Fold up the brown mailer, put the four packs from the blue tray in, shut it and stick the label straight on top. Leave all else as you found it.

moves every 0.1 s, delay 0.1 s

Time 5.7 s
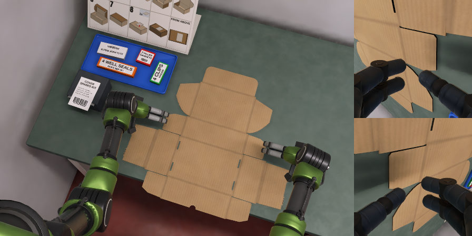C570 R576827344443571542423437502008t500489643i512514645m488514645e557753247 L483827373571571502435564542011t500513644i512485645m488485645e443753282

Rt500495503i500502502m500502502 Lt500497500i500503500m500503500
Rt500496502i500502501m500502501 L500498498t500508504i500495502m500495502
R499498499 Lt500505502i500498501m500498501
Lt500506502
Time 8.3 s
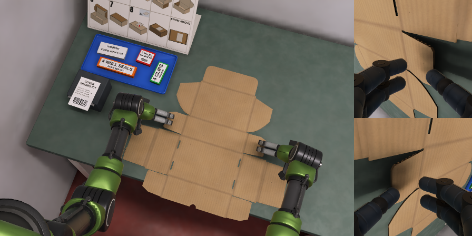C570 R571827346444572542422438503022t500476647i512515647m488515647e555753246 L489827372570572503434562542021t500523648i512485647m488485647e444753281

R464486509t500514497 L535486486t500487496
R464496509 L536496487t500493498
R460505510 L539505486t500498500
R456510513t500499501 L543510486t500501501
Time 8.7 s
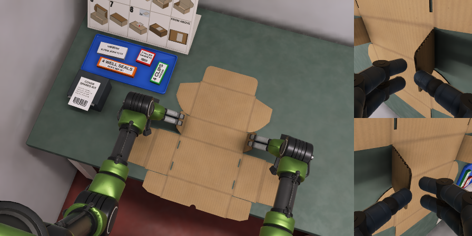C570 R561823350443571542422437503007t500491644i512515647m488515647e552753246 L500823368570571502435563542007t500509643i512485647m488485647e447754279

R455520513t500497501 L543519485t500503501
R459531511t500496501 L539531486t500504501
R471530507t500495501 L528530489t500505502
Rt500495501 Lt500505502
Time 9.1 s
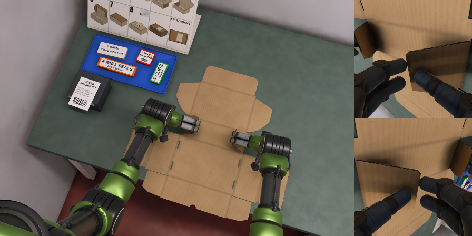C570 R547830354443571541423436502010t500488644i512515647m488515647e549752251 L513830364571571502435564542009t500511644i512485647m488485647e452752281

R501497499t500496501 L498497500t500505501
R516476494t500497501 L483476504
R533467487500500499500t500497501 L465467508500499502500t500503501
R546468479498501498500 L450468510500499504500
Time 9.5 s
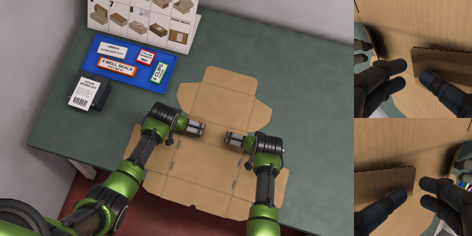C570 R548829354443571542423436502014t500484645i512515647m488515647e550753248 L513829365571571502435564542014t500516645i512485647m488485647e450753279

R554478468495502496500 L437478506499499506500t500501500
R556488456493502495500t500501500 L429488497497498508500t500499500
R554496446493501496500 L424496488496498507500
R552500439494501498500 L423500481496499505500t500499500
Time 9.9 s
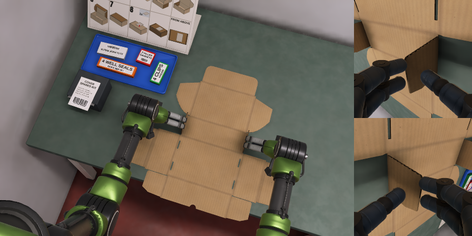C570 R565822343447575539420440507015t500483646i512515647m488515647e552755241 L492822366566575502430560540015t500517646i512485647m488485647e444755274

R550503436496500501500 L422503477496500501500
R548506435498499504500 L423506475496501498500
R545514440499499506500 L428514477496501496500
R541523447499499505500 L436523481496501496500
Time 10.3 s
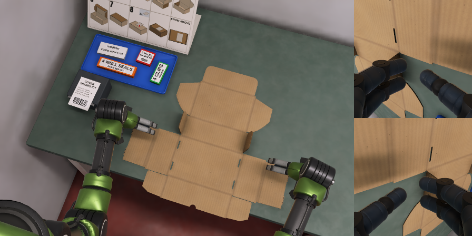C570 R582823323445576536421439509014t500484646i512515647m488515647e552757232 L467823358565576498430561537015t500516646i512485647m488485647e438757267

R530522463499499504500 L454523487
R516515479
R506506492 L490506497
hold
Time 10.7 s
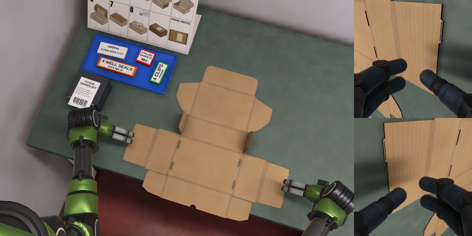C570 R591829311441573534424435509014t500484646i512515647m488515647e554757231 L453829354568574496432564535015t500516646i512485647m488485647e436757267

hold
hold
R499511500500500499500 L501510500
R498521502 L502521500500501500500
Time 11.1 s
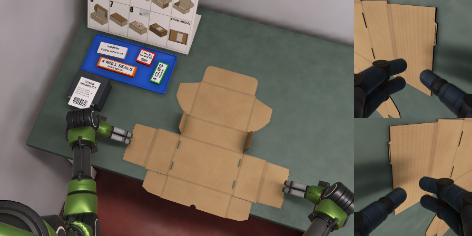C570 R591830311442574534424435509014t500484646i512515647m488515647e555756231 L452830354567574496432564535015t500516646i512485647m488485647e436757267

R498523502 L503524500
R498517502 L502518500
R498509500 L501509499
R497504499 L502503498
